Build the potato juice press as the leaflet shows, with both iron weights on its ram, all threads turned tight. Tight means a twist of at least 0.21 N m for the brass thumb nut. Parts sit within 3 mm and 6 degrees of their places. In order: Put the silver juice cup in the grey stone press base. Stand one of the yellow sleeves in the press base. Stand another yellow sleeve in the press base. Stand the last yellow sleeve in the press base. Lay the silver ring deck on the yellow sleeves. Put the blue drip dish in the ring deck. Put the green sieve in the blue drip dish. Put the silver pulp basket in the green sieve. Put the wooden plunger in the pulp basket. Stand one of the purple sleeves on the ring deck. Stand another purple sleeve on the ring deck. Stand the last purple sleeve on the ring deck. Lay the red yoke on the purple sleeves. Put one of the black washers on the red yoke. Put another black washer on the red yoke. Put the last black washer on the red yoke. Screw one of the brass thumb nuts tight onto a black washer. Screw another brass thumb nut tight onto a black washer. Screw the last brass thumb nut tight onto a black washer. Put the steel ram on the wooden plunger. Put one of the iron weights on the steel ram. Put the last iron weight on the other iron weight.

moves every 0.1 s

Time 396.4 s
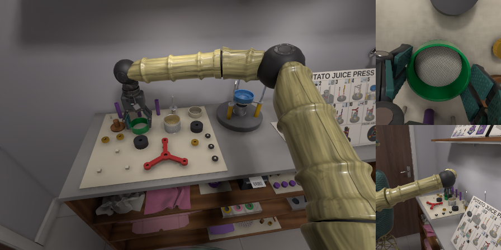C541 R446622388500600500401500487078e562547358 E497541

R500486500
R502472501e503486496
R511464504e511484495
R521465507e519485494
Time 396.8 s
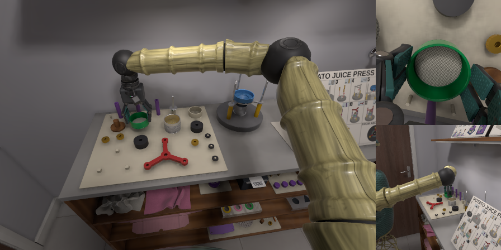C541 R449612388500600500401500487078e564542357 E497541

R530468512e526486493
R536472514e530490493
R540475516e533491492
R543478517e533494492
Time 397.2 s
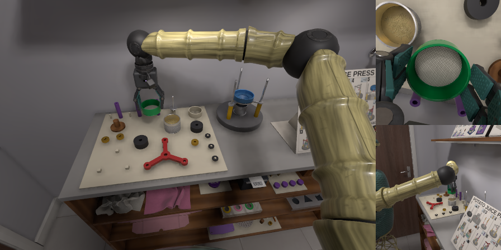C541 R463599394499600500401499487078e577537354 E497541

R545479518e535494490
R545479518e532494490
R546479518e532494489
R546480519e530495489
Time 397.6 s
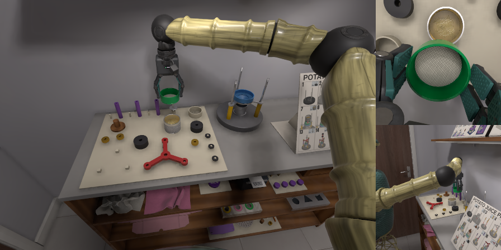C541 R483590402499600500401499487078e591535350 E497541

R546480519e529496488
R545479518e527496488
R545479517e525496488
R545480518e524497488
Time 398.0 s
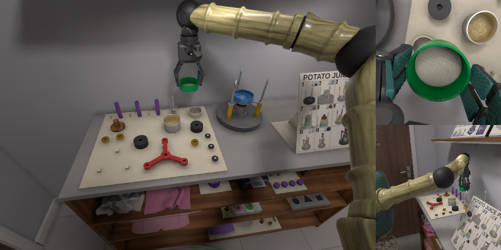C541 R503582410500600500401500487078e604533345 E497541

R546480518e523498488
R547480516e523497487
R548482511e525498486
R549484507e527500485
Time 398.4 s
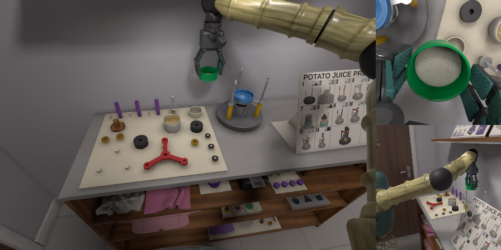C541 R524573417500600500401500487078e614532339 E497541

R551487501e531500481
R551491495500500500500e534501478
R551494487e537504476
R548498482e537507475
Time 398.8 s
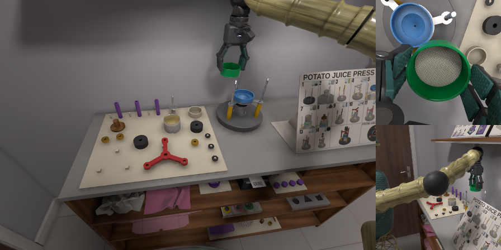C541 R546569415499600500401499487078e629533330 E497541

R542504483e533508476
R534511486e527509480
R519520492e517510489
R506528497e510513496
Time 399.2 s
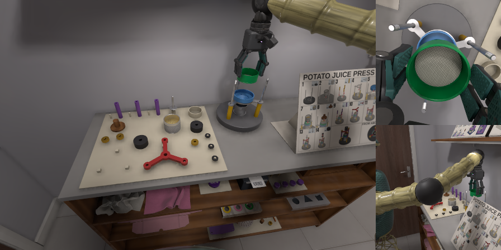C541 R561574410499600500401499487078e640537322 E497541

R500531499e506513500
R499527499e505511500
R499515500
R499505500
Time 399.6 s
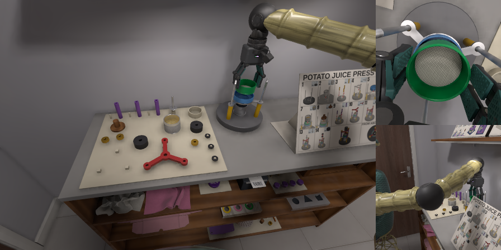C541 R561585409500600500401500487078e642542322 E497541

hold
hold
R500504499
R500508500
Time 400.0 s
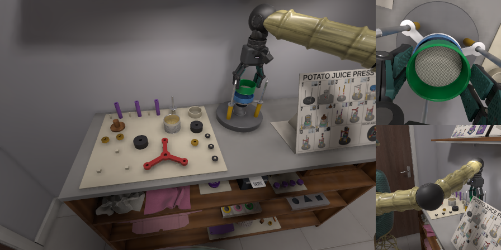C541 R561586409500600500401500487078e643542322 E497541

R499510500
R499509500
R500510500
R500510500
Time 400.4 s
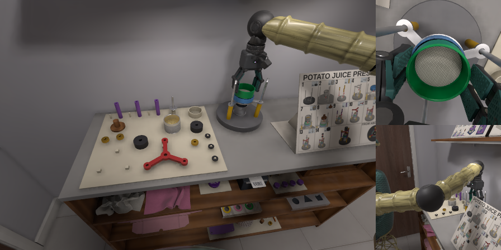C541 R561590409500600500401500487078e643543322 E497541

R499510500
R499509500e501506501
Re502506500
R500502500
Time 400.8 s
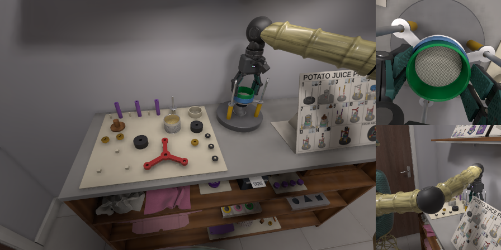C541 R561594409500600500401500487078e643545323 E497541

hold
hold
R499500499500500500514
hold
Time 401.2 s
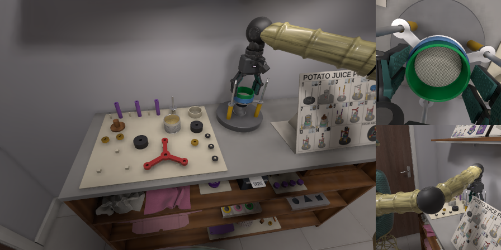C541 R561594409500600500401500487090e643545323 E497541

hold
hold
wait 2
R500485500
R500470500
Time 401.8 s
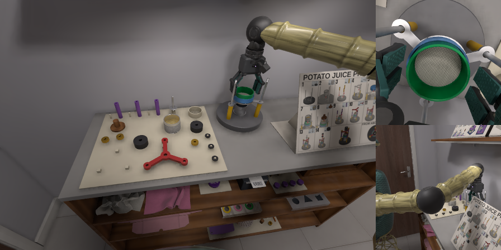C541 R561592409500600500401500487092e643544322 E497541

R499459500e495485499
R498457499e494486500
R497463499e493486501
R492471498e492487502
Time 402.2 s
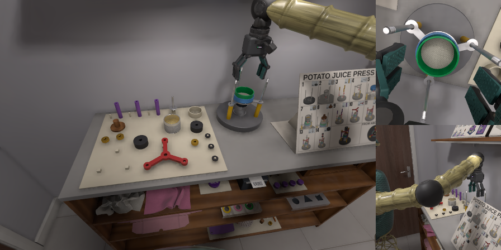C541 R561575409500600500401500487092e641538322 E497541

R479482494e489489505
R465489491500500500497e485490509
R455495489e481491513
R450498487e478492515
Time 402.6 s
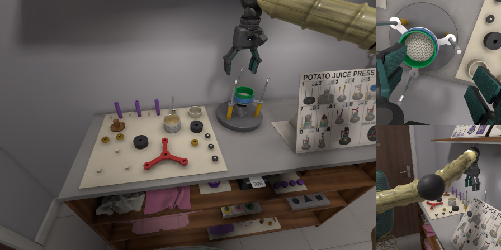C541 R548569406500600500401500487089e635533326 E497541

R448501486e476492515
R448501486e475492515
R450505486e475495516
R450510486e474496516
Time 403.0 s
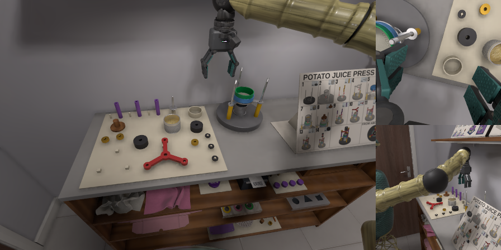C541 R525570400500600500401500487089e624530333 E497541

R452517487e474499516
R454522487500500500497e474501516
R456526488e475504516
R458528489e475506516
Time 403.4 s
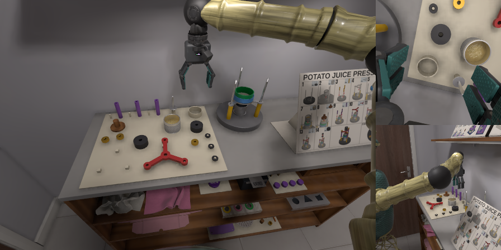C541 R505579394500600500401500487086e612530340 E497541

R459530489e475508516
R460532489e475509515
R463535490e476512515
R469536492e477513514
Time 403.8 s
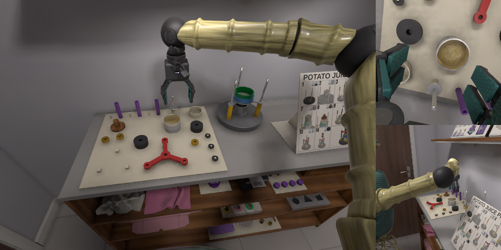C541 R488593390500600500401500487086e600534346 E497541

R479533494e485513510
R488527496e493511506
R495514498e498507503
hold
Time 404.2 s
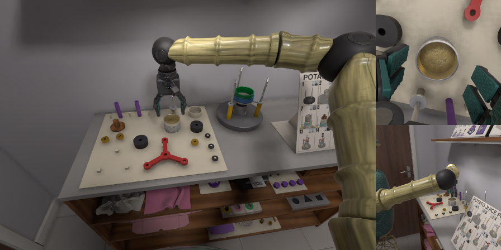C541 R482605388500600500401500487086e595538350 E497541

R500500500
hold
hold
hold
R501509500
